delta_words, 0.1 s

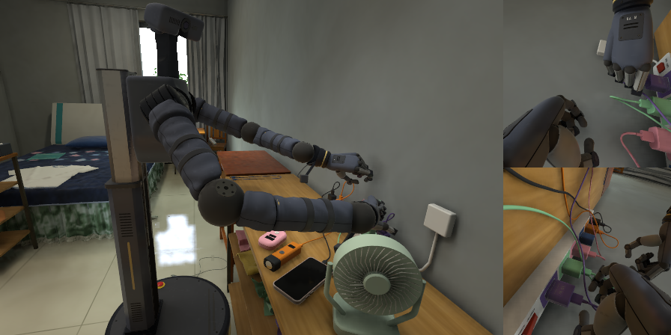R 400 347 649, 90 41 17, -16 -5 99, 19, tips 17 23 106, 17 71 108, 6 43 73, -10 40 65, -21 39 58. L 379 267 784, 75 64 17, -55 46 70, 10, tips 17 -30 106, 17 -65 108, 6 -44 74, -10 -40 66, -21 -39 60. Base. Camera 442, 1 28 96, 100 -3 0

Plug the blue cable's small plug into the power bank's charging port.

R left 4 up 3 near 1 close 1t500500500i500499499m500500500r500500500l500500501 L right 0 open 1t500501501i500500500m500500500r500500500l500500500
